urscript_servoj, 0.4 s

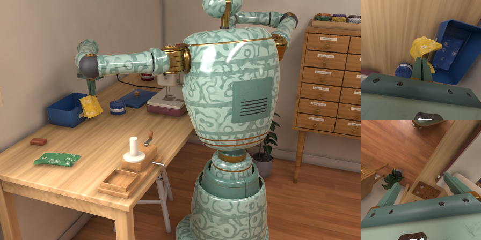R joints 120 52 -96 116 -114 112 -153, 464 -227 229, 0 0 -100, 1 100 0, 110. L joints 95 86 -83 101 124 -109 5, 440 503 146, 0 0 -100, 70 71 0, 2. Torso joints 224. Base. Camera -1335 834 804, 83 -37 -41, -40 -92 0
servoj([2.0959, 0.9143, -1.6798, 2.0180, -1.9922, 1.9564, -2.6758]) # right
rq_move(0) # right
servoj([1.6634, 1.4948, -1.4482, 1.7610, 2.1648, -1.8961, 0.0918]) # left
rq_move(250) # left
set_torso([0.224])
set_base([0.000, 0.000, 0.0000])

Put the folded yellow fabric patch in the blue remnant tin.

servoj([1.6070, 1.3982, -1.4558, 1.5314, 2.1030, -1.8050, -0.0857]) # left
rq_move(255) # left
set_base([0.000, 0.000, 0.0001])
